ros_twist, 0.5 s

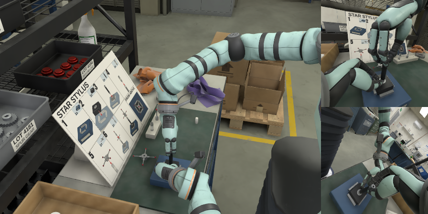R 456 -13 985, 0 -2 -100, -20 98 -2, 4, tips 12 31 104, 20 46 105, 5 48 105. L 455 6 927, 1 -75 -67, -100 -1 0, 0, tips 15 -32 104, 14 -46 105, 5 -37 60. Base. Camera 284 649 1649, 24 -77 -59, -96 -28 -2

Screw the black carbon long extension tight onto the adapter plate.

right_twist: {linear: {x: -0.001, y: 0.002, z: -0.001}, angular: {x: -0.01, y: -0.01, z: -1.75}}
right_gripper: {position: 0.000}
right_thumb: {thumb_x: 0.000, thumb_y: 0.000, thumb_z: 0.000}
right_index: {index_x: 0.000, index_y: -0.002, index_z: -0.001}
right_middle: {middle_x: 0.000, middle_y: -0.002, middle_z: 0.000}
left_twist: {linear: {x: 0.000, y: 0.000, z: 0.000}, angular: {x: 0.00, y: 0.00, z: 0.00}}
left_gripper: {position: 0.000}
left_thumb: {thumb_x: 0.000, thumb_y: 0.000, thumb_z: 0.000}
left_index: {index_x: 0.000, index_y: 0.000, index_z: 0.000}
left_middle: {middle_x: 0.000, middle_y: 0.000, middle_z: 0.000}
cmd_vel: {linear: {x: 0.000, y: 0.000}, angular: {z: 0.000}}
